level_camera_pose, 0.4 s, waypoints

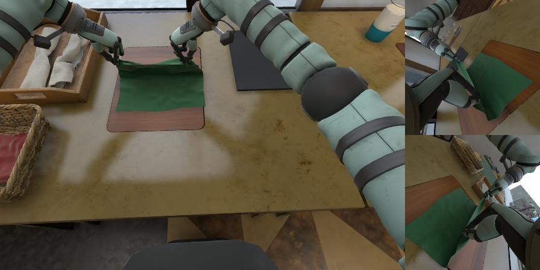R -44 382 448, 0 99 11, -100 0 -4, 0, tips 12 32 105, 14 42 105, 5 38 53. L -230 383 439, -1 99 11, -100 -1 -4, 0, tips 9 -30 104, 15 -38 104, 5 -38 53. Base. Head -3 46. Camera 483, 1 88 48, 100 -1 0
R489595362500599511400500496000t500500500i500500500m500500500 L442596360499599511400499496000t500500500i500500500m500500500 B500500500 E500500

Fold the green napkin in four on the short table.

R490600357500600506400500496000t503514495i503486494m500499501 L443600354500600506400500496000t505485495i503513494
